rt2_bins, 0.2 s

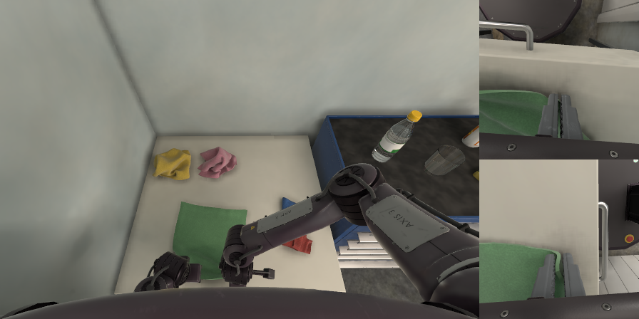R 245 5 825, 7 0 -100, -100 1 -7, 9. L 242 169 826, 7 0 -100, 1 100 0, 3. Base. Head 0 54. Camera 126 1 1644, 58 0 -81, 0 -100 0

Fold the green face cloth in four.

0 122 128 128 128 128 128 206 127 129 128 129 128 128 214 128 128 128 128 128
